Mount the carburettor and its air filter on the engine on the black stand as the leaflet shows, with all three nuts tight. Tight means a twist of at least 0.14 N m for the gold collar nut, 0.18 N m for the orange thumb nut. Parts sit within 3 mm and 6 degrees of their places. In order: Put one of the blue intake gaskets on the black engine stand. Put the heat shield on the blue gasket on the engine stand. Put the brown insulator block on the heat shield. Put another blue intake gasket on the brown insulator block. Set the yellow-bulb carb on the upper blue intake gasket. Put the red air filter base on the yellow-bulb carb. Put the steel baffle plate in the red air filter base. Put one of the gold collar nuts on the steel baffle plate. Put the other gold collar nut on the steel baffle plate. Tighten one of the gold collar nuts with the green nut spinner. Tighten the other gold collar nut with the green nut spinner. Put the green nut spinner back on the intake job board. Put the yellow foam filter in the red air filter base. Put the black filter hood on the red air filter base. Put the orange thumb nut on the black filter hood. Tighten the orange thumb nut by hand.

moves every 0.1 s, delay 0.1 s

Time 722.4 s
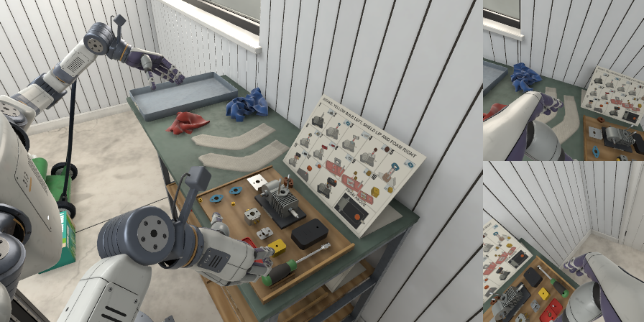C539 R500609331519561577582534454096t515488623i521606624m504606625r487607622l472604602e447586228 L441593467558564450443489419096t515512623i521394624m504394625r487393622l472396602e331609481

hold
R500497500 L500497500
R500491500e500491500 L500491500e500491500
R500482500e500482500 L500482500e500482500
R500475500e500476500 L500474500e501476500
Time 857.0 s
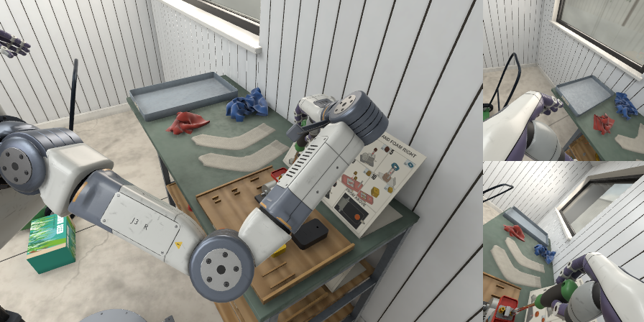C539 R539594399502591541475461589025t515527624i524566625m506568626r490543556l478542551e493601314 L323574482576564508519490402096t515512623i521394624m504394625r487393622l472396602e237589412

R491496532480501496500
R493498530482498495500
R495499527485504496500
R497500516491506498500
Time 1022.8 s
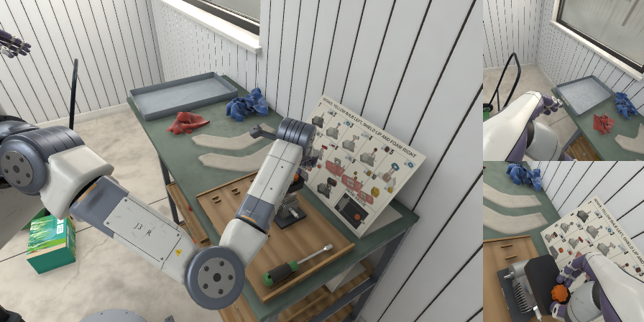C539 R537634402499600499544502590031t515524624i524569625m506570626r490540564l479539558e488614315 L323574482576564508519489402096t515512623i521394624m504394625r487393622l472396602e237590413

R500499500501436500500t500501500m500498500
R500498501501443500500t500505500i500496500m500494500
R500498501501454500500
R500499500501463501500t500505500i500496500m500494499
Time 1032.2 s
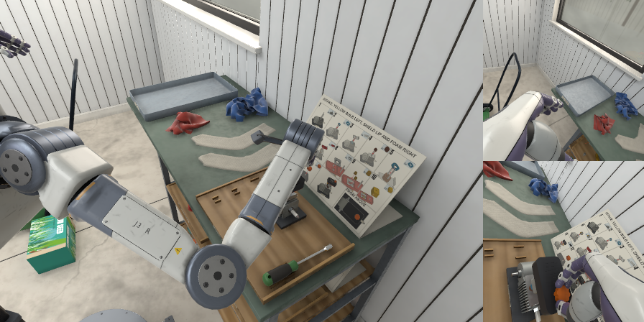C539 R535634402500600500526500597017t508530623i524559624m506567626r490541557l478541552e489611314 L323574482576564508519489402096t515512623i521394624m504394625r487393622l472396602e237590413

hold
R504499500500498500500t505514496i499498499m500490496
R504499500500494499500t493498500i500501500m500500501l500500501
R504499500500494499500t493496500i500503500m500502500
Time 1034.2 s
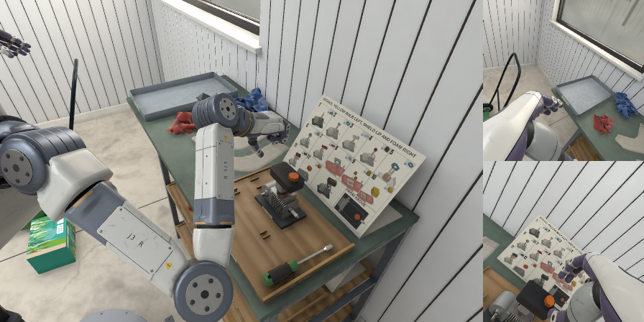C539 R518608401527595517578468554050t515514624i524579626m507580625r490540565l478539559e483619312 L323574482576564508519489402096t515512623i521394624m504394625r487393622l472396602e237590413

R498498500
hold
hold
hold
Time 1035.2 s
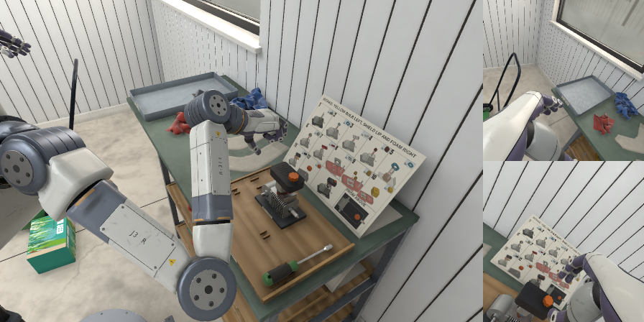C539 R517606401530594518581465547050t515514624i524579626m507580625r490540565l478539559e484618313 L323574482576564508519490402096t515512623i521394624m504394625r487393622l472396602e237590413

done
